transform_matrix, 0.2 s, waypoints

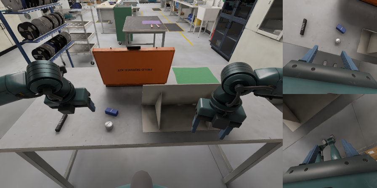R 360 -218 191, 0 -1 -100, -29 -96 1, 75. L 443 224 211, 40 3 -92, 8 -100 0, 76. Base. Head 0 40. Camera 115 0 561, 76 0 -64, 0 -100 0
right matrix: 0.958 -0.287 -0.004 0.360 -0.287 -0.958 -0.006 -0.218 -0.002 0.007 -1.000 0.191; gripper: 0.075
left matrix: 0.915 0.080 0.395 0.443 0.075 -0.997 0.030 0.224 0.396 0.003 -0.918 0.211; gripper: 0.076
base: 0.000 0.000 0.000
head: 0.002 0.699

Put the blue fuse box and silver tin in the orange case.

right matrix: 0.958 -0.287 -0.003 0.359 -0.287 -0.958 -0.007 -0.218 -0.001 0.007 -1.000 0.191
left matrix: 0.915 0.080 0.396 0.443 0.075 -0.997 0.029 0.224 0.397 0.003 -0.918 0.211
base: 0.016 0.023 -0.043
head: 0.000 0.699
